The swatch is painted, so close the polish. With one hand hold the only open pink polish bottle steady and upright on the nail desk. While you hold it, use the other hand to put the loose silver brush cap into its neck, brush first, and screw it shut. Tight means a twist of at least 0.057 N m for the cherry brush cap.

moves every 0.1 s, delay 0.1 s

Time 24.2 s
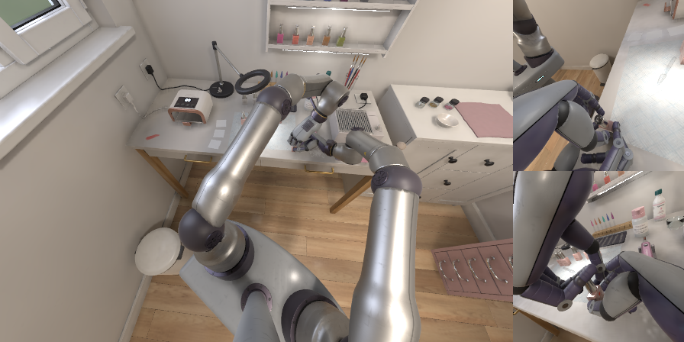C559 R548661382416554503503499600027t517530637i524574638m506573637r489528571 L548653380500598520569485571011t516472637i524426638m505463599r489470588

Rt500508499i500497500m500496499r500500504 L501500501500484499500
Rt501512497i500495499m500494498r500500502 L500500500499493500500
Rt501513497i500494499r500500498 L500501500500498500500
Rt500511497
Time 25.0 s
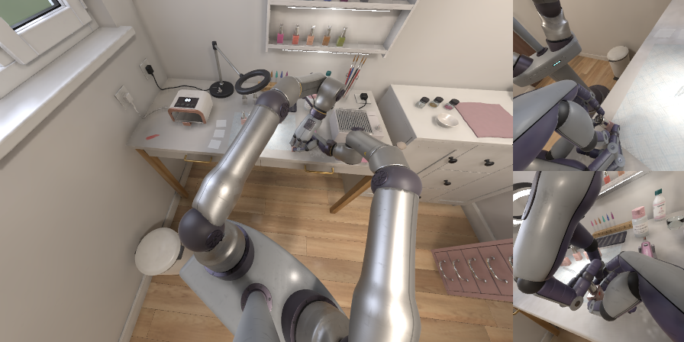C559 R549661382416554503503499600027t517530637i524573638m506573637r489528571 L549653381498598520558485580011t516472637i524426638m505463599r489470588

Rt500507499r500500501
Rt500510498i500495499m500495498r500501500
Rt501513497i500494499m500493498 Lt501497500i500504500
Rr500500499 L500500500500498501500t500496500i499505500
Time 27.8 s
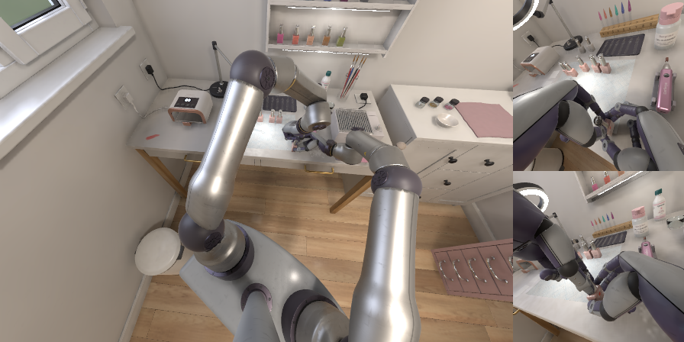C559 R548661382416554503503499600026t516530637i524573638m505573637r489528572 L547654381519598495554485417000t514463636i523437638m505467587r489472570

Rm500494498 L500499502500528500500
Rt500511497i500495499 L500500502500521500500t507478492m500501495
Rt500510498m500495498r500500499 L500500501500513499500m500501495
Rt500509498i500496499m500496499 L500499501500507499500
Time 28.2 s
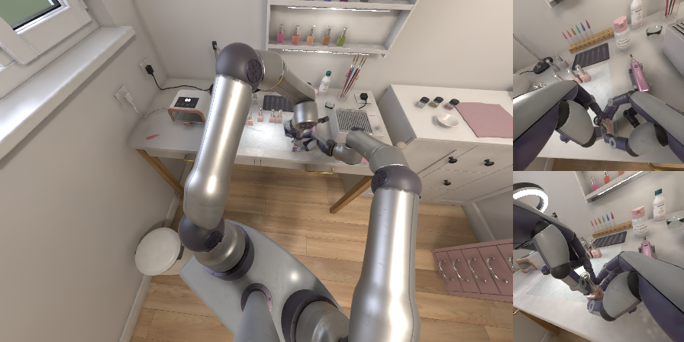C559 R549661382416554503503499600027t517530637i524573638m505573637r489528571 L547653382517598489524485404000t514463636i523437638m506468582r489472570

Rt500508498
L500500500
Ri500497499
Rt499507499r500500501 L500500500500499500500t505484495i498516493m500500499
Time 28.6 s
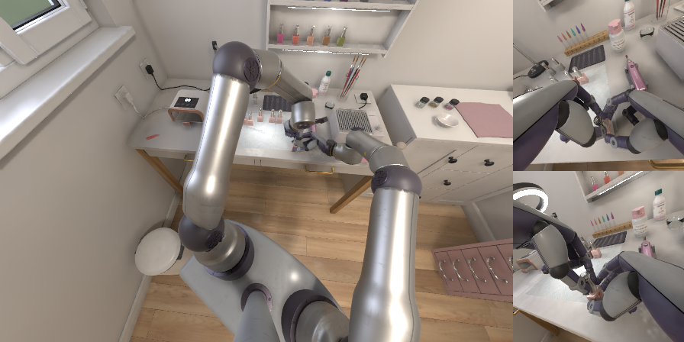C559 R549661382416554503503499600027t517530637i524574638m506573638r489528571 L547653382517598488522485404000t514463636i523437638m506468580r489472570

Rt499508498 L500500500500498500500t502495499i500505499m500500499
Rt499509498i500495499 L500499500500496500500t500501500i500499500m500500501
Rt500510498m500495498r500500499 L499499499500488500500t500501500i500499500m500500501
L499500498500479500500t500502500i500499500
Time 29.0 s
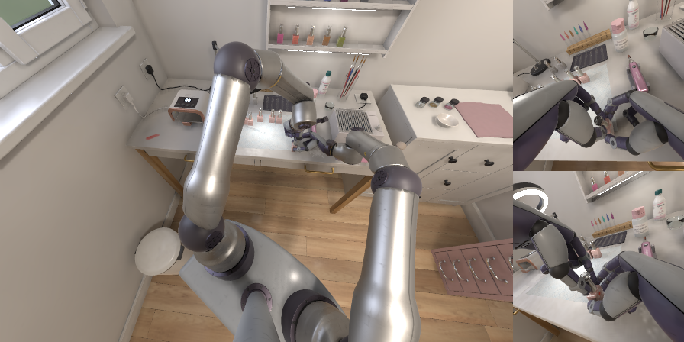C559 R548661382416554503503499600027t517530637i524573638m505573638r489528571 L547653382519598491535485408000t514465636i524435638m505468580r489472570

L500500498500470500500t500502500i500498500
L501500497500462500500t501506500i501493500m500500504r500500504
Rt500508498i500497499 L501500497500457500500t503507500i501492499m500498510r500499510
Rm500496498 L501501497499456500500t502504500m500497510r500499512
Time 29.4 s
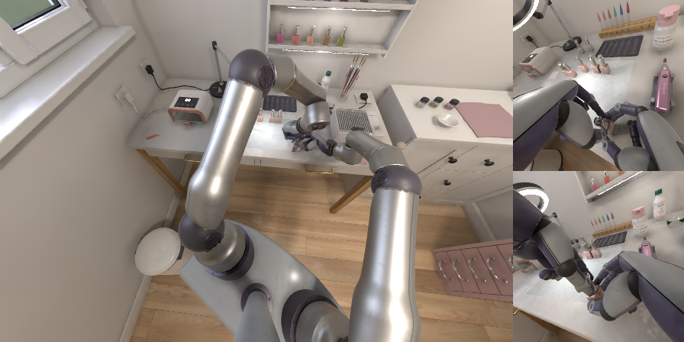C559 R548661382416554503503499600027t517530637i524573638m506573637r489528571 L547653381521598503581485443007t515471636i524428638m505467586r489472577

Rt500507499i500497500m500496499r500500501 L502501497499455500500i500498500m500497510r500498510
L502501497499455500500m500498509r500498508
Rt500510497i500495499m500495498 L502501498499455500500m500498507r500498506
Rt500509498i500496499m500495498 L502501499499455500500
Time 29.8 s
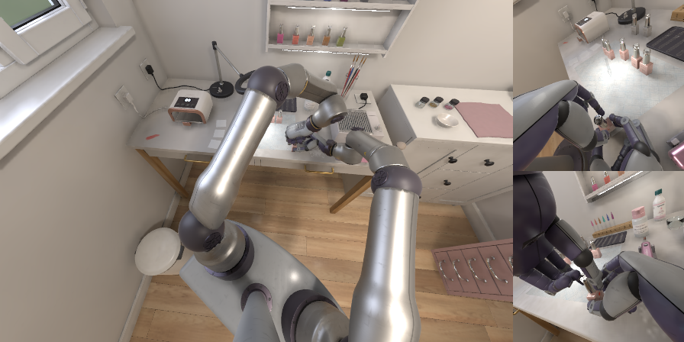C559 R548661382416554503503499600027t517530637i524573638m505573638r489528571 L547653381515598514599485499009t516471636i524427638m505465596r489470586

Rt500507498i500497499m500496498 L503501499500455500500t501500500m500499502
Rt500506499i500498500m500497499r500500501 L502501499500456500500
Rr500500503 L502501500499460500500
Rt500507498i500497499m500496499 L502501501499465500500
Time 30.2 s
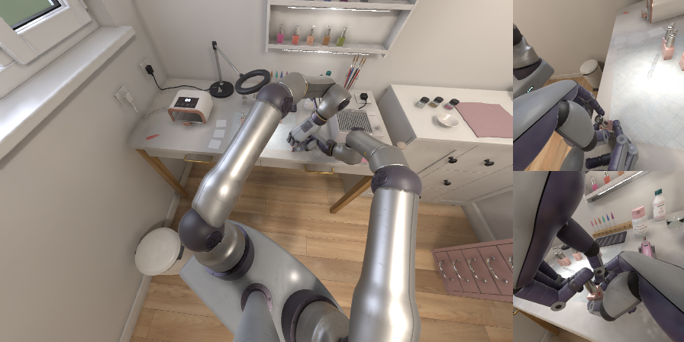C559 R548661382416554503503499600027t516530637i524574638m506573637r489528573 L548653380501598520574486565009t517471636i524427638m506464598r489469588

L502501501500474499500
Rt500506499i500498499m500497499 L501500501500483499500
Rt500507499i500497500m500496499r500501501 L500500500500492500500
Rt500511498i500495499m500494498r500500499
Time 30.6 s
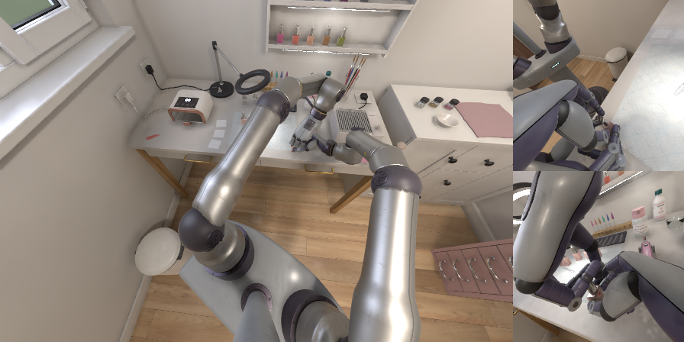C559 R549661382416554503503499600027t516530637i524574638m505573638r489528575 L548653380497598520558486580009t517471636i524427638m506464598r489469588

Rt500513497i500494499m500493498r500500497 L500500500500500500500
Rt500511498i500495499m500494498
Rt500508498i500497499m500496498
Rt500506499i500498500m500497499 Lt500498500i500503500
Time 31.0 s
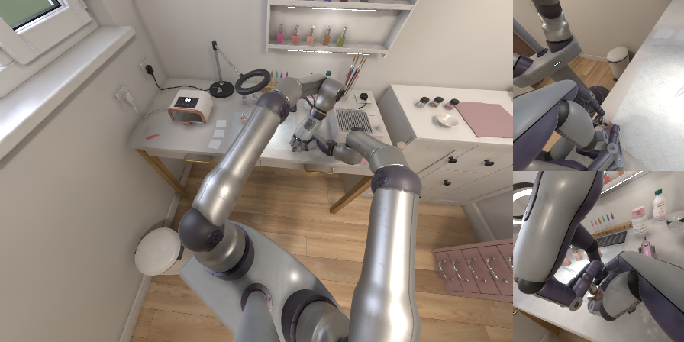C559 R549661382416554503503499600027t516530637i524573638m505573638r489528572 L548653380497598520558486580009t517471636i524427638m505464598r489469588

Rt500504499m500498499r500500503 L500501500500497500500t500496500i500505500
Ri500498500r500500505 L500501501501495499500
Rt500503499i500498499r500501507 L500500501500496499500t500497500i500505500
Rm500499500r500501506 L500500500500497500500t500497500i500505500
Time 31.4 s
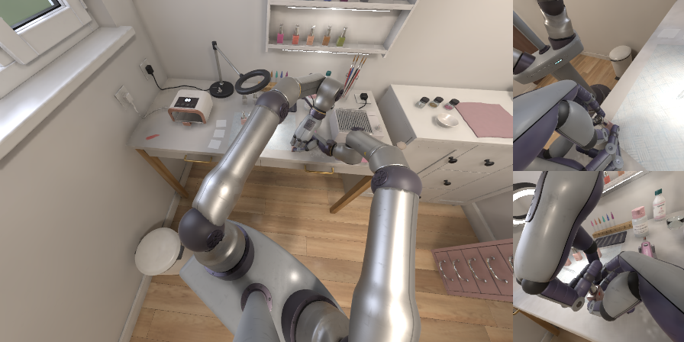C559 R549661382416554503503499600028t516529637i524574638m505574638r489528576 L548653381497598520554485583003t517467636i524432638m506464598r489469588

Ri500499499r500501506 L501501500500497500500i500506500
Rt500506499i500497499m500498499 L501500500500498500500t500497501i500499500
Rt500509498i500495499m500495498r500500499 L500500500500500500500t499497500
Rt501514497i499492499m500493498r500499495 L500500500500503500500t500495499i499508497r500500499
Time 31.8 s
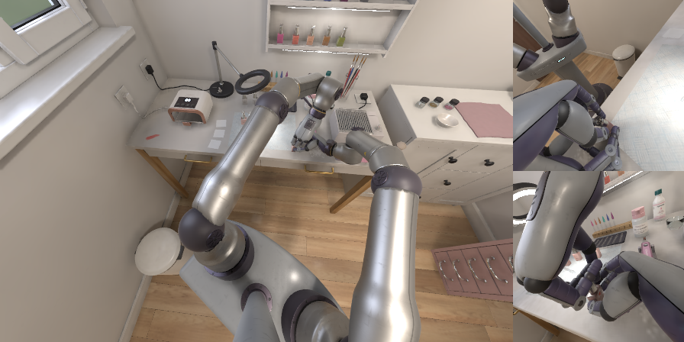C559 R549661382416554503503499600027t516530637i524574638m505574638r489529581 L548653381496598520552485584000t517465637i524433639m505464598r489469588

Rt501515496i499492498m500492497 L499500500500510500500t501488496i499518494m500502495r500501495
Rr500499495 L499500500500517500500t502480492i498526489
Rt501512497i500494498m500494498r500499495 L499500500501524500500t502478492m500502495r500501495
Rt501510498i500495499r500500495 L499500500501530500500m500502495r500501495
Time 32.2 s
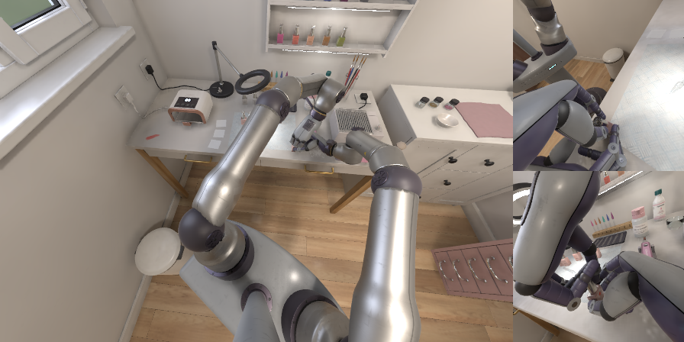C559 R549661382416554503503499600026t516531637i524573638m505573637r489528574 L548654381502598521574485565000t515464636i523437638m505465594r489470582

Rm500495499r500500496 L499499499500534500500t504478492m500502495r500501495
Rt501509498 L498500500500536501500m500502495r500501495
Ri500496499 L498499500501537500500m500502495r500501495
Rt501508498i500497499m500496498 L499499501501536500500m500502495r500501495
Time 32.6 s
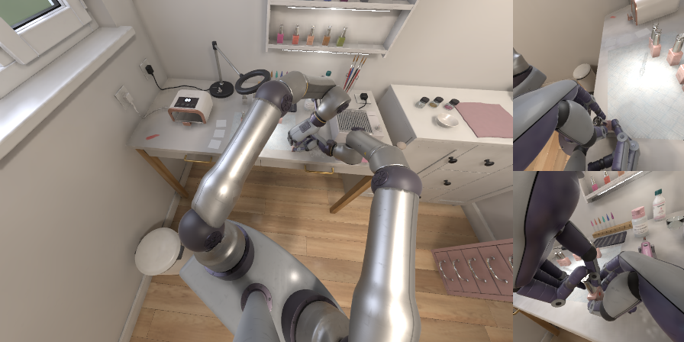C559 R549661382416554503503499600027t516530637i524573638m506573638r489528571 L547654381511598517596485524000t516463636i523437638m505466590r489472577

Rt501506499m500497499r500501501 L499499501500536501500m500501495r500500495
Rt501505499i500498500m500498499r500501503 L499499501500536500500m500501495r500500495
Rt501507499i500497500r500500504 L498499501501536500500m500501495
Rt500509498m500497499r500500502 L499499502501536500500m500501495
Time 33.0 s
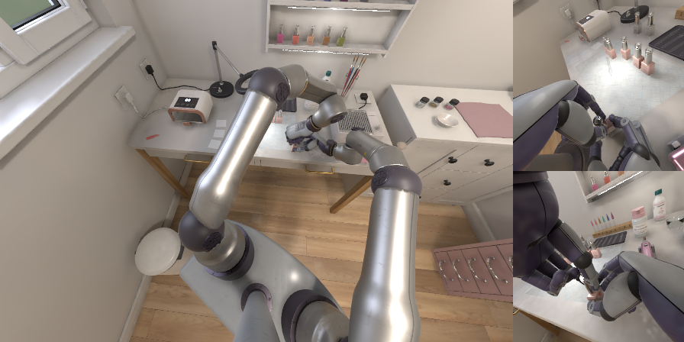C559 R549661382416554503503499600028t517529637i524573638m505573638r489529573 L547654381519598509594485470000t515463636i523437638m505467586r489472571

Rt500508498r500500499 L500500502500535500500i498523490m500501495
Rt500507498r500500499 L499500502500536500500
Rt500505499i500498499m500498499r500500501 L499499502501536500500m500500496
Rr500500504 L500499502501535500500
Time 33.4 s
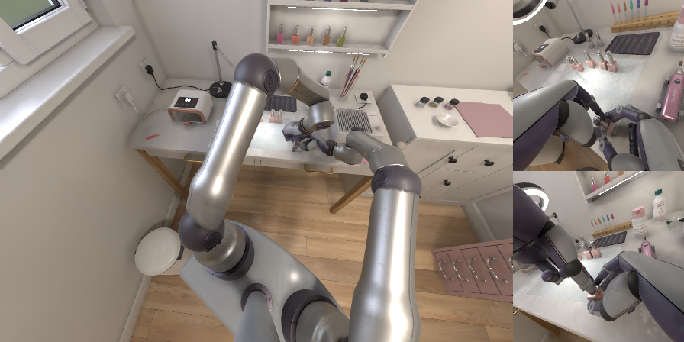C559 R548661382416554503503499600028t516529637i524573638m505573637r489528574 L547654381520598497559485421000t515463636i523437638m505468580r489472571

Rr500500504 L500500502500532500500
Rt501509498i500496499m500496499r500500502 L499499502500528500500
Rt501512498i500494499m500495499r500500497 L500499502501520500500
Rt501513497m500494499r500500496 L500500501500514500500
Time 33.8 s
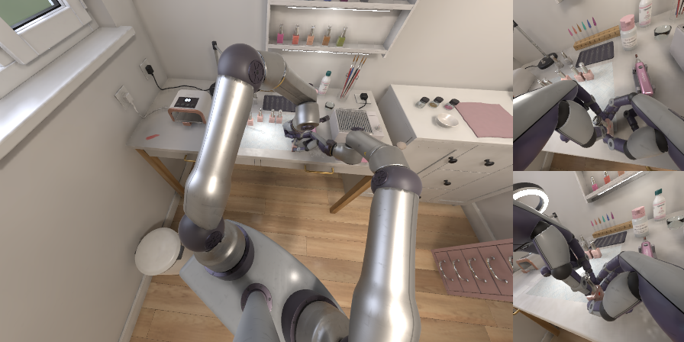C559 R548661382416554503503499600027t517530637i524574638m506573637r489528576 L547654382518598490528485405000t515463636i523437638m506468579r489472571

Rr500500495 L500500500500507500500
Rt500510497i500495499m500495498
Rt499508498i500496499m500497498
Rt499506499i500497500m500498499
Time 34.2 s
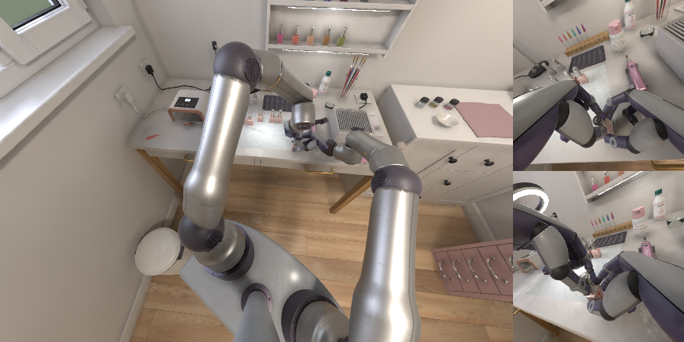C559 R548661382416554503503499600027t517530637i524573638m506573638r489528571 L547654382517598489522485404000t515463636i523437638m506468579r489472571

Rt499504499i500498499r500500503 Lt505485495i499516493
Rt499505499r500500505 L500499500500498500500t501496499i499505499
Rt499505499i500498499r500500506 L500499500500495500500t500501500i500499500
L500500500500488500500t500501500i500499500
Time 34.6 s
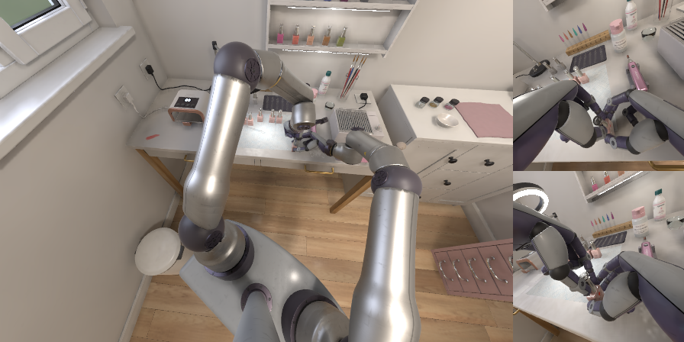C559 R549661382416554503503499600028t517529637i524574638m506573638r489528576 L547654382518598490526485404000t515464636i524436639m506468579r489472571

Rt500509498i500495499m500496499r500500501 L500500499499479500500t500501500i500499500
Rt500511497m500495498r500500496 L500499498499470500500t500502500i500498500
L500500497500463500500t501506500i501492500m500500504r500500504
Rt501510498r500500495 L500500497500458500500t502507500i501492499m500498510r500499510
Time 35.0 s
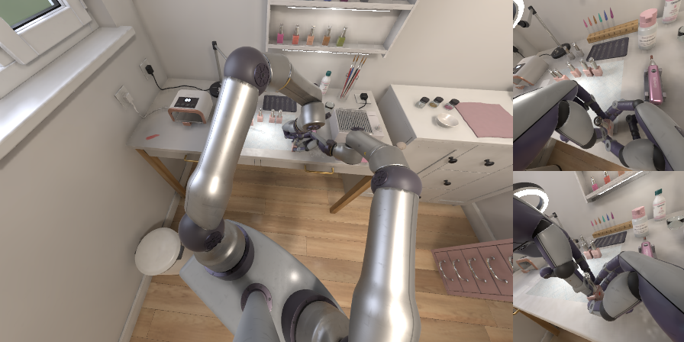C559 R549661382416554503503499600027t516530637i524574638m506573638r489528574 L547653381521598500569485429003t515469636i524431639m506468581r489472572

Rr500500496 L500501497499456500500t502504500m500498510r500499510
Rt501511498i500494499m500494498 L502501497499454500500i500498500m500497510r500498510
L503501497500455500500t500499500m500497509r500498508
Rt500510497i500495499m500495498 L502501498500455500500m500498508r500499507
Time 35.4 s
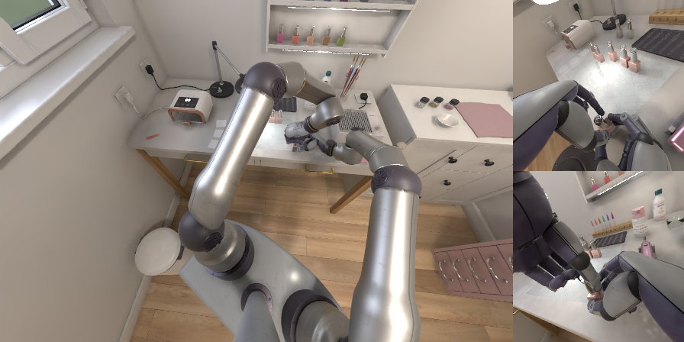C559 R549661382416554503503499600027t516530637i524573638m505573637r489528571 L547653381517598512597485482009t516471636i524427638m506465592r489470584

Rt500509498i500496499m500496499 L502501499499455499500m500499506r500499504
Rt500507498i500497499 L503501499499455499500
Rt500506499m500497499r500500501 L502501500499457500500
Rr500500503 L502501500499459500500
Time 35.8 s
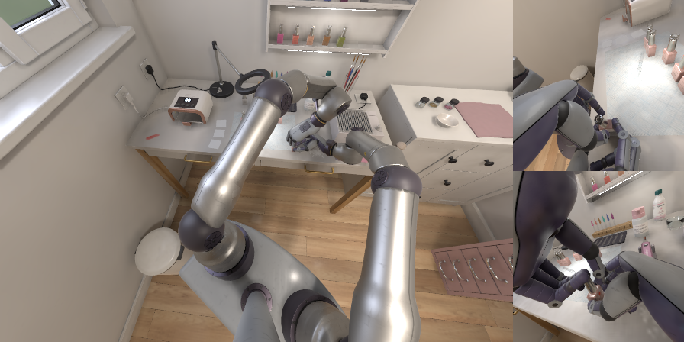C559 R549661382416554503503499600027t516530637i524574638m505573638r489528571 L548653380506598519587485548009t516471636i524427638m506464598r489469588

Rt501507499m500496499 L502501501500465499500
Rt501509498r500500501 L502501501500474499500
Rr500500498 L501500501500483500500
L500500500500492500500
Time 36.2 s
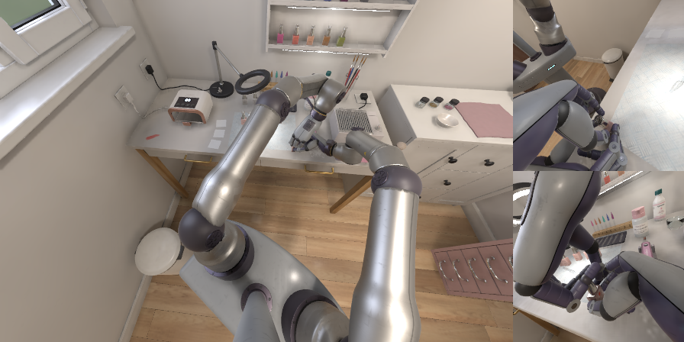C559 R549661382416554503503499600027t516530637i524574638m505573638r489528573 L548653380498598520560485579009t516471636i524427638m505464598r489469588

Rt500508498 L500501500500498500500
hold
hold
Rr500500501 L500499501500498500500t500498501i499504500
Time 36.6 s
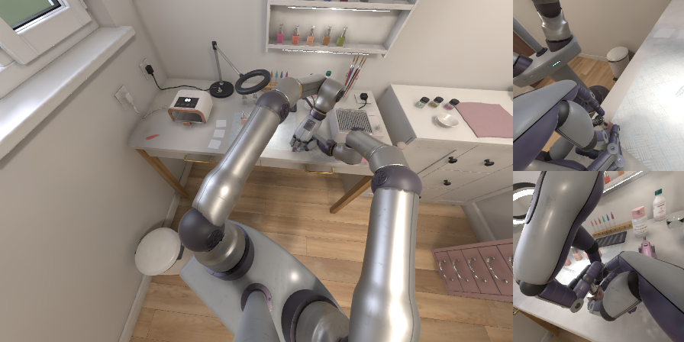C559 R548661382416554503503499600027t516530637i524574638m506573638r489528571 L548654380497598520558485580009t516471636i524427638m505464598r489469588

L500499501500495499500t500496501i499506500
L500500500500495499500t500496500
L500500500500497500500t500494500i499506500
L500500500500497500500t500494500i499506500
